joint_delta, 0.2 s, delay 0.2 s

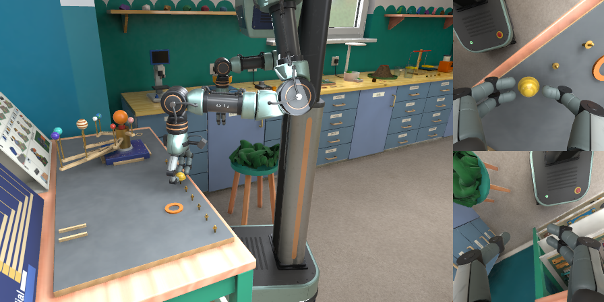R joints -46 4 130 1 -84 -80, 174 -254 46, 0 -3 -100, 13 99 -3, 60, tips 0 -39 146, 12 38 146, -12 38 146. L joints -18 15 111 14 -93 -101, 321 299 35, 0 0 -100, 28 96 0, 38, tips 0 28 129, 12 -27 130, -12 -26 131. Torso joints 798. Base. Camera 231 1138 477, -5 -92 -39, -100 5 1

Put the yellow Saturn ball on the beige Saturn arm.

R500500500500500500501t500500500i500501500m500501500 L500499497499503499488t500492500i500507500m500508500 B500500500
